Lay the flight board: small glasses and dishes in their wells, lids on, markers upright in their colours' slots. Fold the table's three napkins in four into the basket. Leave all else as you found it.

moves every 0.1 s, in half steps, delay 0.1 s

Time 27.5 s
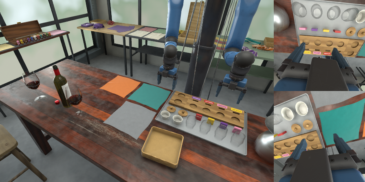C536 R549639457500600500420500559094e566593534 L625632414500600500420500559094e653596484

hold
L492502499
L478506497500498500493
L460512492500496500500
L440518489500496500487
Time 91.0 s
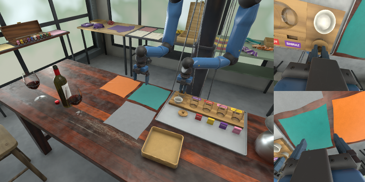C536 R509651490500600500420500559094e561608548 L584666476500600500414500551015e661609496

L500500500
L500498500500500500504
hold
hold
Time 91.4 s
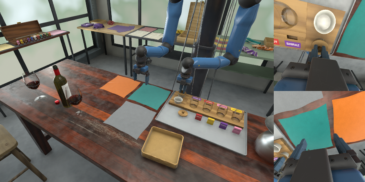C536 R509651489500600500420500559094e561608548 L584666476500600500414500551015e661609496

hold
hold
L501500502500500500517
hold
hold
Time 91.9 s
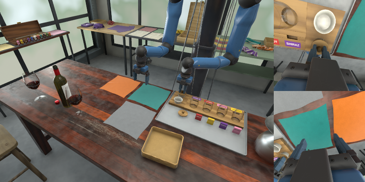C536 R509651490500600500420500559094e561608548 L584666477500600500414500551028e662609496

hold
hold
hold
L500488500
L500474497
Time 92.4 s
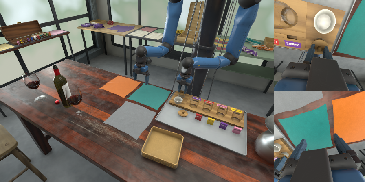C536 R509651490500600500420500559094e561608548 L584666477500600500414500551032e662609496

L496464488
L491462477
L480476455
L471494434
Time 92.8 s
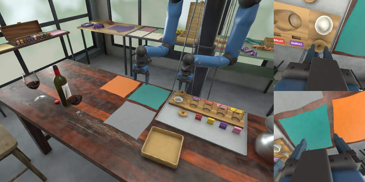C536 R509651490500600500420500559094e561608548 L583659473500600500414500551032e660609495

L469502424
L470504423
L476508423
L485510422
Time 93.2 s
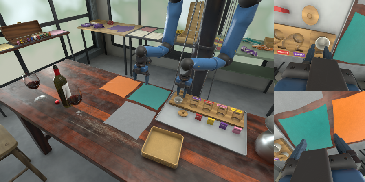C536 R509651489500600500420500559094e561608548 L576660456500600500414500551032e649609491

L495512419
L503516423
L507520435
L508522450
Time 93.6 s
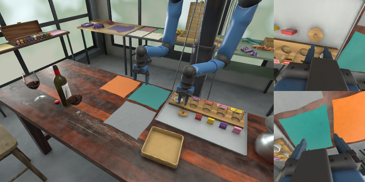C536 R509651490500600500420500559094e561608548 L575663439500600500414500551032e642608484

L505524466
L504528482
L501530492
L499530498
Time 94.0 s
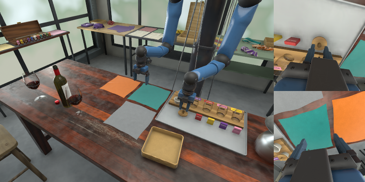C536 R509651489500600500420500559094e561608548 L577669432500600500414500551032e640607481

L500526500
L501522502
L500514500
hold
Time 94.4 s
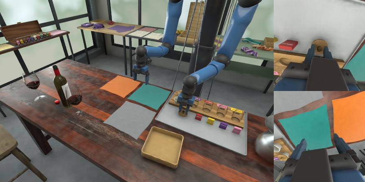C536 R509651489500600500420500559094e561608548 L577675432500600500414500551032e639607481

hold
L501498502500500500493
hold
hold
hold
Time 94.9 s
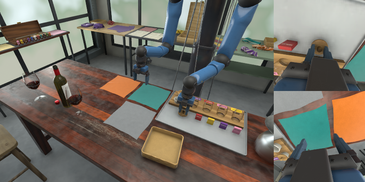C536 R509651490500600500420500559094e561608548 L577675432500600500414500551032e639607481

hold
L500500500500500500493
hold
L500500500500500500493
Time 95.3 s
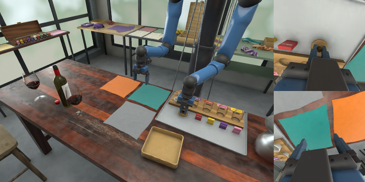C536 R509651489500600500420500559094e561608548 L577675432500600500414500551018e639607481

hold
hold
hold
L500498500500500500494
L500498500500500500504
L500500500
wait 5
L500486500
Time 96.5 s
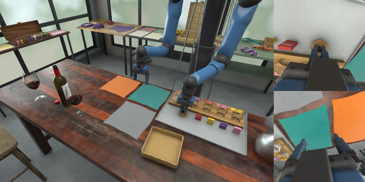C536 R509651489500600500420500559094e561608548 L577675432500600500414500551015e639607481

L500472500
L500460500
L500452503
L500448510
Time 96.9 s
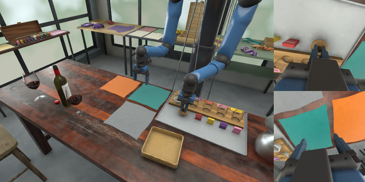C536 R509651489500600500420500559094e561608548 L576670432500600500414500551015e640607481

L499452523
L496468545
L494484566
L494492579
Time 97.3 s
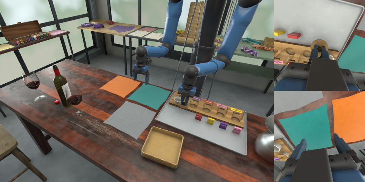C536 R509651489500600500420500559094e561608548 L576660438500600500414500551015e641607483

L493498582
L493506572
L494512556
L497518532
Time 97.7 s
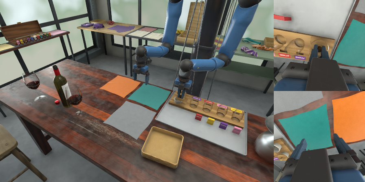C536 R509651490500600500420500559094e561608548 L574659455501600499414501551015e646609489

L499522513
L501514504
hold
hold
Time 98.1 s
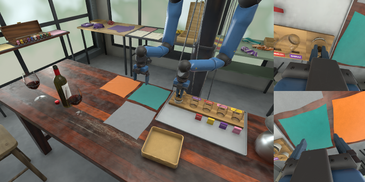C536 R509651489500600500420500559094e561608548 L574663459500600500414500551015e647609490

L500500500
L500504500
L500506500
L500508500
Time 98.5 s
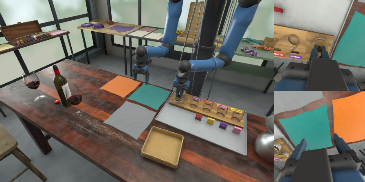C536 R509651490500600500420500559094e561608548 L574664459500600500414500551015e647609490

L500508500
L500508500
L500508500
L500508500
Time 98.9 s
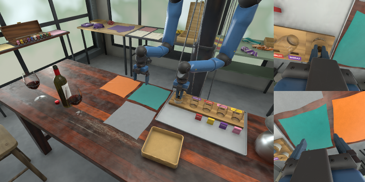C536 R509651489500600500420500559094e561608548 L574666459500600500414500551015e647609490

L500506500
L500508500
L500510500
L500498500
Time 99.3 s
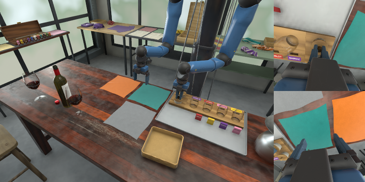C536 R509651490500600500420500559094e561608548 L574667459500600500414500551015e647609490

L500498500
hold
hold
hold
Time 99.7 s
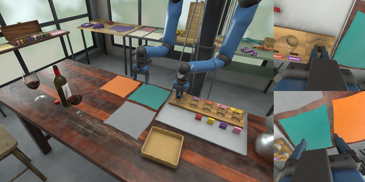C536 R509651489500600500420500559094e561608548 L574667459500600500414500551015e647609490

hold
L500498500500500500517
hold
hold
hold
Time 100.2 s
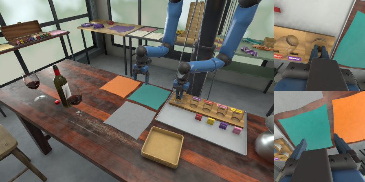C536 R509651490500600500420500559094e561608548 L574666459500600500414500551015e647609490

hold
hold
hold
hold
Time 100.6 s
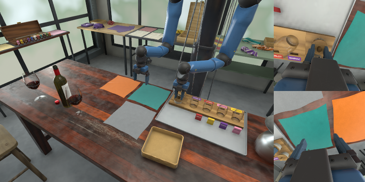C536 R509651490500600500420500559094e561608548 L574666459500600500414500551032e647609490

L500488500
L500472500
L501456502
L502444499
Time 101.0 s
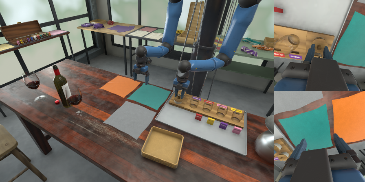C536 R509651489500600500420500559094e561608548 L574662459500600500414500551032e647609490

L508444487
L517452470500500500506
L530474450
L539492434500500500509
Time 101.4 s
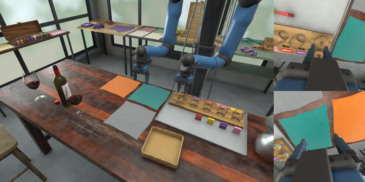C536 R509651490500600500420500559094e561608548 L577651455500600500414500551032e647609490

L543500426
L544502425499500498511
L544502425
L544502425500500500504
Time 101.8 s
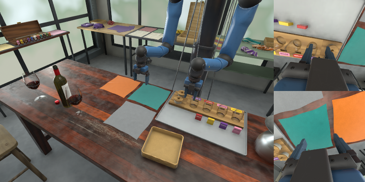C536 R509651489500600500420500559094e561608548 L586651439500600500414500551045e648609487

L542504429
L539510434499500498500
L529520451
L519530469
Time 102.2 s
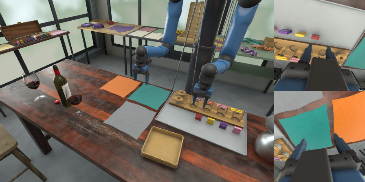C536 R509651489500600500420500559094e561608548 L595653423500600500414500551049e647608483

L511536482
L505540494
L502542499
L500542500
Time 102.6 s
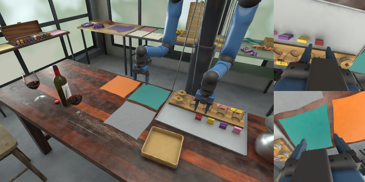C536 R509651490500600500420500559094e561608548 L597661420500600500414500551049e647608482

L500542500
L500540500
L500536500
L500528500
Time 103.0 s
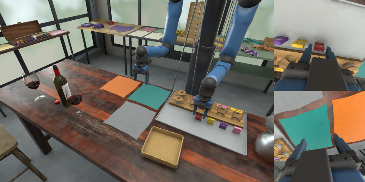C536 R509651489500600500420500559094e561608548 L597671420501600500414500551049e647608482

L500516500
hold
hold
L500498500500500500493
hold
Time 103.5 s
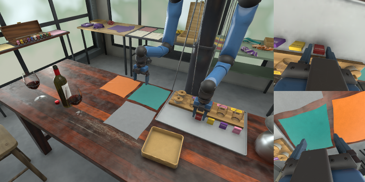C536 R509651489500600500420500559094e561608548 L597674420500600500414500551049e647608482

hold
hold
L500500500500500500493
hold
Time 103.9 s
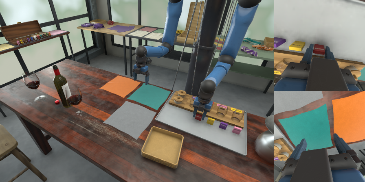C536 R509651489500600500420500559094e561608548 L597674420501600500414500551036e647608482

L500500500500500500493
hold
hold
hold
L500486500
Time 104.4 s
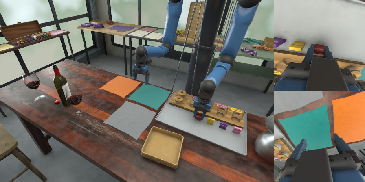C536 R509651490500600500420500559094e561608548 L597674420500600500414500551035e647608482

L500470500
L501454502
L501442502
L501436502500500500500
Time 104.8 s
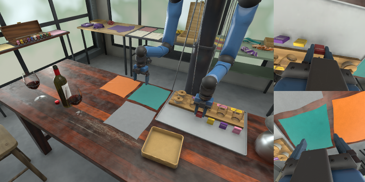C536 R509651489500600500420500559094e561608548 L597666420500600500414500551035e647608482

L501436502
L506438505
L515442517
L532460536
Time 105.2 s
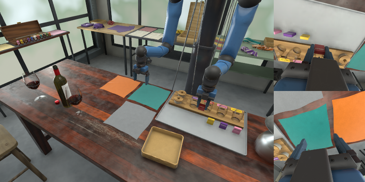C536 R509651489500600500420500559094e561608548 L598652421500600500414500551035e647608482

L548480554
L556494563
L559498566
L559500566
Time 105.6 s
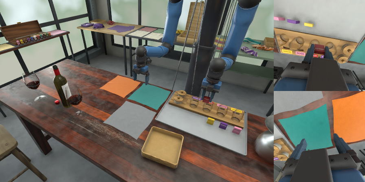C536 R509651490500600500420500559094e561608548 L609648433500600500414500551035e655609492

L557502564
L553506558
L545512551
L531526535
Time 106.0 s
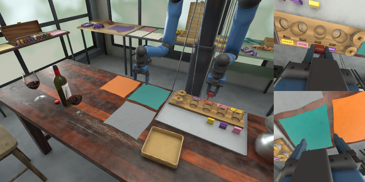C536 R509651490500600500420500559094e561608548 L621648447500600500414500551035e667608507

L515540517
L505546506
L500548500
L499548498
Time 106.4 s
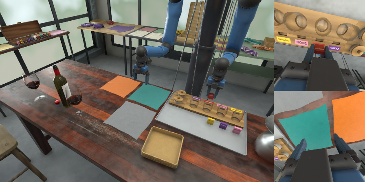C536 R509651490500600500420500559094e561608548 L624657450500600500414500551035e672606513

L500546500
L501538502
L501530502
L500516500
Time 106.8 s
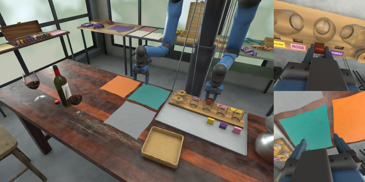C536 R509651489500600500420500559094e561608548 L624667450500600500414500551035e672606514

hold
hold
hold
L501500502
L501504502
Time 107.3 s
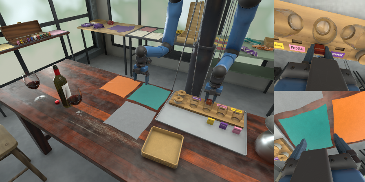C536 R509651489500600500420500559094e561608548 L624668450500600500414500551035e672606514

L500506500
L500506500
L500506500
L500508500
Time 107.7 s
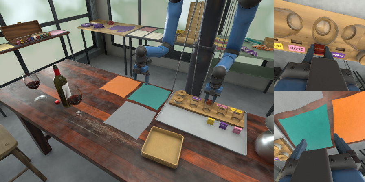C536 R509651490500600500420500559094e561608548 L624669450500600500414500551035e672606514

L500508500
L500506500
L500506500
L500506500
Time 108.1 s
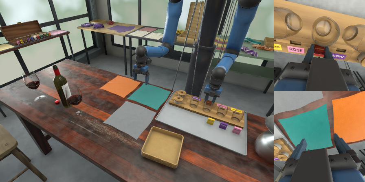C536 R509651490500600500420500559094e561608548 L624671450500600500414500551035e672606514

L500506500
L500500500
hold
hold
hold
